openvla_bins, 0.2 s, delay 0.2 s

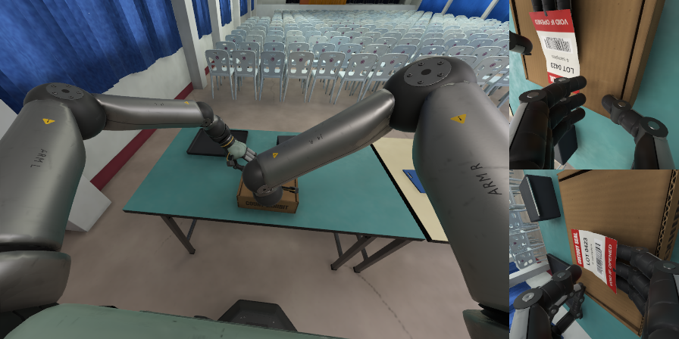R 52 50 658, 8 -2 100, -8 100 2, 38, tips 0 -24 144, 23 33 147, 0 31 146, -23 34 147. L -20 -5 728, 53 63 57, -84 29 45, 19, tips 0 19 145, 23 -18 147, 0 -18 147, -23 -18 147. Base. Head 6 46. Camera 629, 0 -70 -72

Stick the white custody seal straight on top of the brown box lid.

128 127 128 128 128 128 105 128 128 128 128 126 128 128 127 128 128 126 128 128 128 128 128 128 128 62 128 128 128 128 128 128 128 128 128 128 128 128 128 128 128 128 128
